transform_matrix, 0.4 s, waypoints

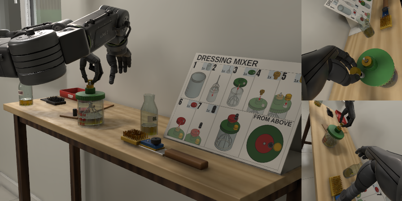R 446 -318 209, 7 7 -100, 70 71 10, 81, tips 13 -25 94, 17 104 95, 3 104 96, -11 105 93, -24 99 76. L 557 -26 158, 0 0 -100, -64 77 0, 16, tips 13 -25 105, 20 -53 105, 5 -54 105, -9 -36 47, -18 -35 43. Base. Camera -256 -1255 394, 65 73 -21, 74 -67 1
right matrix: -0.710 0.701 0.068 0.446 0.704 0.707 0.067 -0.318 -0.001 0.095 -0.995 0.209; gripper: 0.081; thumb: 0.013 -0.025 0.094; index: 0.017 0.104 0.095; middle: 0.003 0.104 0.096; ring: -0.011 0.105 0.093; little: -0.024 0.099 0.076
left matrix: -0.770 -0.639 -0.001 0.557 -0.639 0.770 0.002 -0.026 0.000 0.003 -1.000 0.158; gripper: 0.016; thumb: 0.013 -0.025 0.105; index: 0.020 -0.053 0.105; middle: 0.005 -0.054 0.105; ring: -0.009 -0.036 0.047; little: -0.018 -0.035 0.043
base: 0.000 0.000 0.000

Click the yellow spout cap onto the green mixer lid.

right matrix: -0.705 0.705 0.070 0.446 0.709 0.703 0.060 -0.319 -0.006 0.092 -0.996 0.209; index: 0.018 0.104 0.095; little: -0.024 0.100 0.075
left matrix: -0.764 -0.645 0.002 0.557 -0.645 0.764 -0.003 -0.026 0.000 -0.003 -1.000 0.158; gripper: 0.001; thumb: 0.013 -0.039 0.101; index: 0.019 -0.046 0.103; middle: 0.005 -0.047 0.103
base: 0.000 0.000 -0.001
